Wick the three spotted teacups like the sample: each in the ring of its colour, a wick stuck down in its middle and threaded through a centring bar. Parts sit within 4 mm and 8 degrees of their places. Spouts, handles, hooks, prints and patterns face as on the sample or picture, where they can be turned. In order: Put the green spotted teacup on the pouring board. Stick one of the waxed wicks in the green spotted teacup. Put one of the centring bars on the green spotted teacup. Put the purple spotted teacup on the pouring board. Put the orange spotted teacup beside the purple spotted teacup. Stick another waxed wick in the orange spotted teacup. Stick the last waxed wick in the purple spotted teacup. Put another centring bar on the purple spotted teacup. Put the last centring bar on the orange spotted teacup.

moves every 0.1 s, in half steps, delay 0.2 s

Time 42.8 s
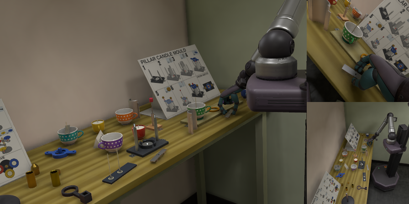C517 R573648651499600501410499544026t515525624i523569625m507565623r490540566l479539560e645523629

Rm499508503
R500508500m499509504
R500504500
R500502500m500510504
R498500501
hold
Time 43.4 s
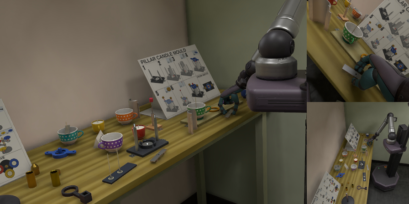C517 R573648650499600501410499544027t515525624i523569625m506566625r490540566l479539560e646523628

R497502502m500509502
hold
Rm500510502
hold
Rt500505500i500495500m500499501
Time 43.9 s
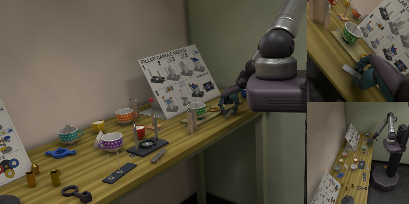C517 R573647650500600500410499544028t515525625i523569625m506567626r490540566l479539560e645522628

Rm500495500
Rt500505500i500495500m500494500
Rt500505500i500495500m500494499
Rt500505500i500495500m500494499
Rt500501499i500499500m500498499
Rt500507498i500498499m500497499r500500499l500500499
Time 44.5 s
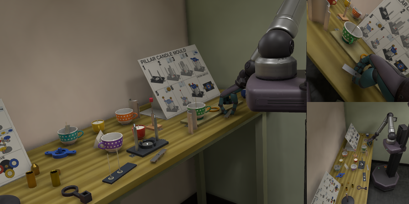C517 R572647651500600501410500544017t515530625i524562626m506562626r490540566l479539560e645522628

Rt501513496i499496498m500495498r500500497l501500497
Rt501516495i499494498m500494497
Ri499493498r500500497l501501497
Rm499493497r500500497
Ri499492498r500500497l500500498
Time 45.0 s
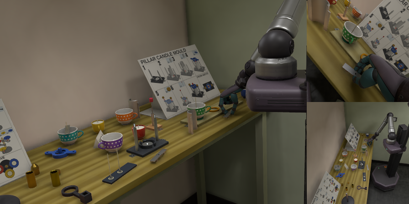C517 R573648651500600500410500544014t515532624i524562625m507561625r490540564l479539557e645522629

Rr500500497l500500498
hold
Rr500501497l500501498
hold
R502490499
R501476497r500501499l500501498
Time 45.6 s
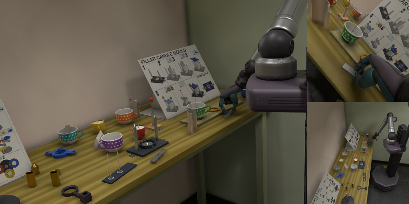C517 R573648651500600500410500544014t515532624i524562626m506561625r490540559l479540553e645522629

R499452498t501512497i499493498m500495498r500501499
R495428496t501509498i499495498m500496499
R491414497500492500500t500505499m500498500r499501499
R484408494499484498500t500502499i500499500m500498499r499501499
R476408492499474498500t499496503i501501502m500498502r500499510l501497509e513456448
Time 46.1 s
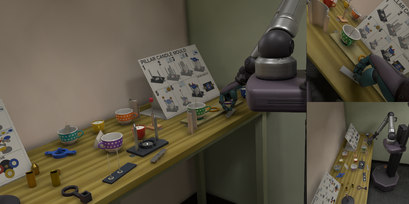C517 R573642651500600500410500544000t516542622i523556624m506556623r490541557l478542551e645517625

R478430493500476500500t499496503i501500502e505468465
R484458494t499498502i500498501m500498501e501482480
Rt500504500i500495500m500496500r500500502
Ri500495500
Rt500504499i500498499m500498499r500500499
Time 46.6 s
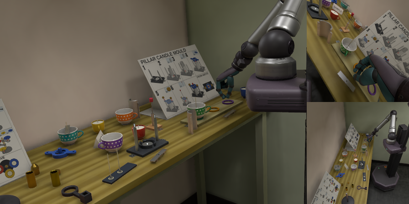C517 R569627650501600500406501533001t515539624i524556626m506554626r490540566l479539559e647509616

Rt501510497i499495498m500495497r500500497l500501498
R499500498t501513495i498494497m500493496l501500497
R502502499500502500500t501509497i499496499m500496498r500500498l501500498
R504508499500506500500t500500499i500503500m500503500r499500500l501500500
R507518500500514500500t500488501i500510501m500512501r500500502l500500502
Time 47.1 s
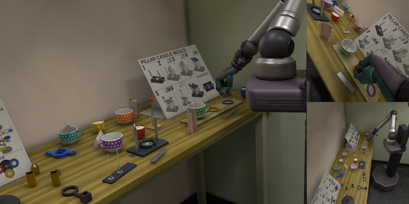C517 R569626650500600500405500532000t515544624i524552625m507551625r490540564l479539558e647509616

R513534501500526500500t499482501i501513501m500516501
R516546502500534500500t499484501i500513500m500514500r500500502
R520550501500536500500t500491500
R518546502500532500500
R516536502502526499500
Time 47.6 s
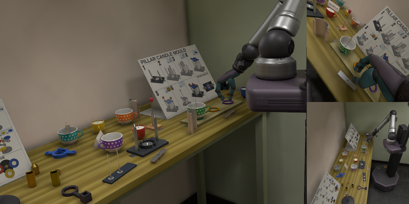C517 R570630650500600500409500542022t515528625i524565626m507566625r490540565l479539559e645509618

R511526502502520499500
R507518500502514499500
R504512499500510500500
R503508498
R502506499500504500500
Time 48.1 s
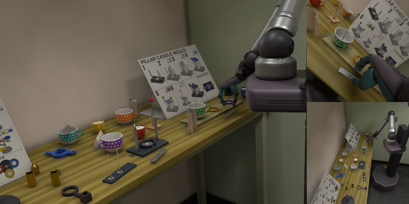C517 R573637651500600500418500557028t515525624i524568625m507569625r490540566l479539559e643512622

hold
hold
hold
R502508496
R504518495
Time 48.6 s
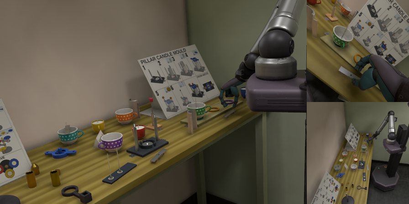C517 R574639651500600500420500559029t515525624i524568625m507569625r490540566l479539559e642512623

R504532495
R503540498
R502536499
R500528500
R501520497
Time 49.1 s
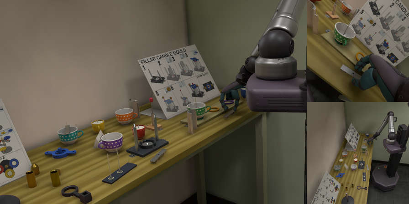C517 R574644650500600500420500560029t515525624i524568625m507569625r490540566l479539559e643516626

R502516496500498500500
R505512494
R507510493
R505508494
R502508496
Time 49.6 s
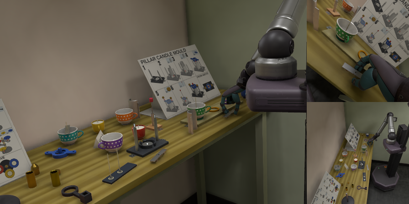C517 R575647650500600500419500559029t515525624i524569625m507569625r490540566l479539559e644521628

hold
hold
hold
R500500500
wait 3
Rt500505500i500496500m500496500
R499498498
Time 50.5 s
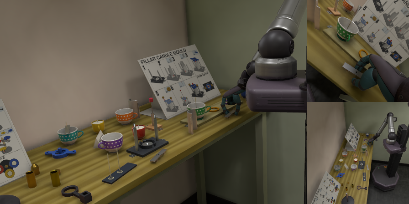C517 R575648650500600500419500559029t515525624i524569625m507569625r490540566l479539559e645521628

Rt499506500i500495500m500495500
R499500498t500505500i500495500m500495500
Rt500504500i500495500m500495500
Rt500500499i500495500m500495500
Rt500504498i500499499m499499499
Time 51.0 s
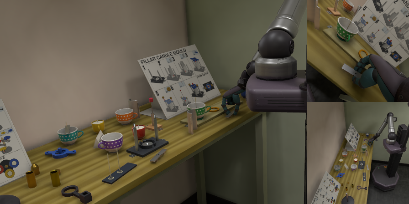C517 R575648650500600500419500559017t515530625i524562626m507563625r490540566l479539559e645521628

Rt501511497i499497498m499498498r500500498l500500498
Rt502517496i499495498m499496498r500500497
Rm500495498r500500497l501500497
Rt501513496i499493498m500494498r500500497
Ri499492497r500500497l501501497
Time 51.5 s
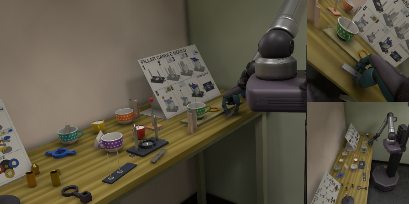C517 R575648650500600500419500559014t515533624i524562625m506562625r490540564l479539558e645522628

Rr500500497
Rr500500497l500500498
Ri498493498r500501497l500500498
hold
hold
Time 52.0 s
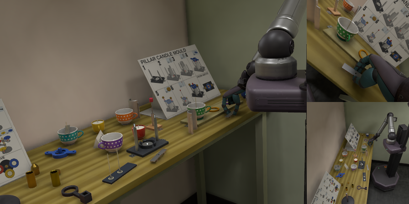C517 R575648650500600500419500559014t515533624i524562625m506562625r490540559l479540554e645522628

R499488498r500501498l500501499
R499472498
R498444497
R495420496500498500500r499501499l500501499
R486402497500488500500
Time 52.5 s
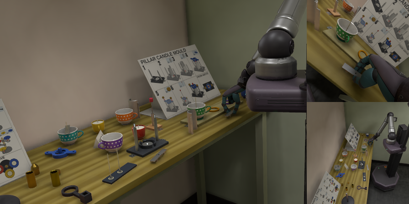C517 R575646650500600500419500559014t515533624i523562625m506562625r490542557l478541552e645520627

R476394492500474500500
R463396491500462500500
R448402487500452500500e497452449
R432412486500448500500
R417424481500446500500
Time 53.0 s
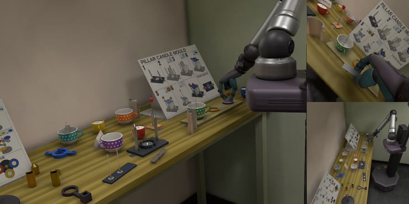C517 R571628649500600500412500548014t515533624i523562625m506562625r489542556l478542551e644506616

R403438479499446503500
R398454478498446501500
R392468477498446501500t500512496m500494497r500501500
R391480478500446500500
R398490478501452502500
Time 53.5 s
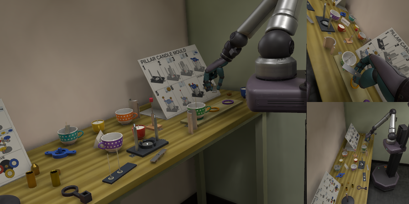C517 R555615646500600500401500514014t515533624i523562625m506562625r489542556l478542551e639501614

R409498480501458502500
R431506484500468500500
R452512489500476500500
R471514493500484500500
R485514496
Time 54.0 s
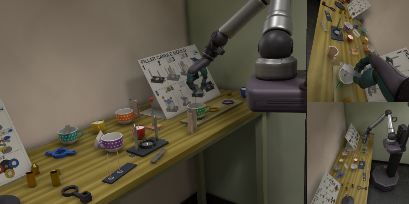C517 R537613642500600500401500484014t514532624i523561625m507561625r490543556l478542551e628505625

R492510496
R498508497
hold
hold
hold
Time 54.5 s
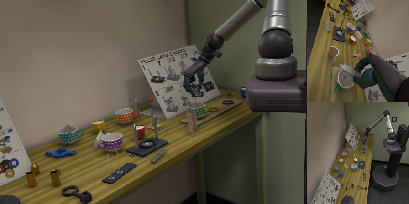C517 R534616642500600500402500479014t514532624i523561625m507561625r490543556l478542551e624508629

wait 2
R501506497
R502512496500502500500
R502518496
R502520496
R501520497
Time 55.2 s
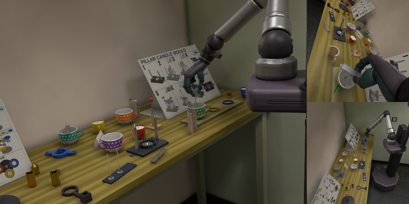C517 R534617642500600500402500479014t514532624i523561625m507561625r490543556l478542551e624508630

R501520497
R502522499
R502526499
R502532499
R499540498
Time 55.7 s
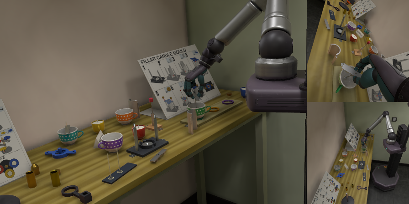C517 R534622641500600500402500480014t514532624i523561625m507561625r490543556l478542551e623511632

R499540498
R499536498
R502528499
R502520499
hold
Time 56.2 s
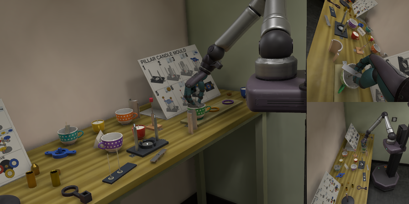C517 R534629642500600500402500480014t514532624i523561625m507561625r490543556l478542551e622516636

R501504497
hold
hold
hold
hold
